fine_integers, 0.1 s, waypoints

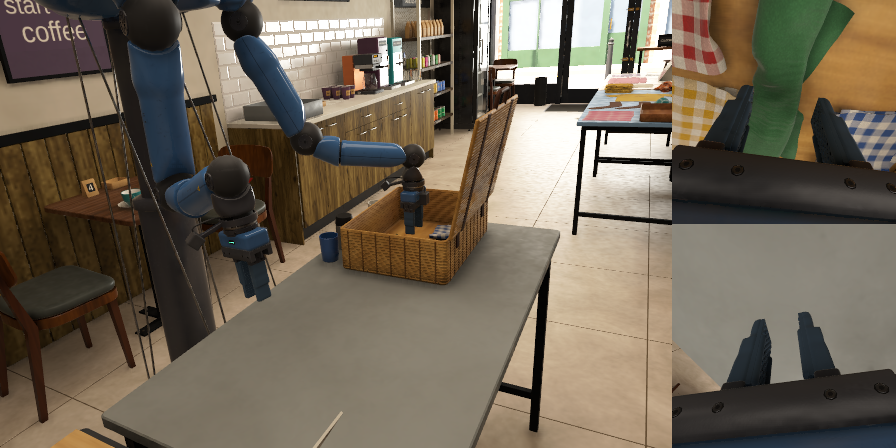R 316 -396 1011, 13 -5 -99, -85 50 -14, 29. L 524 322 872, 0 0 -100, 25 97 0, 58. Base. Camera 714 -1187 1451, -26 90 -34, 96 25 -7
31613,-39570,101062,-15127,26416,-1662,2878,52362,32201,87249,-4008,-31152,28,5751,0,0,0

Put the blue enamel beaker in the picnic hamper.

31612,-39564,101063,-15126,26416,-1661,2878,51596,31820,89107,-4043,-31156,-70,6351,1,49,-3
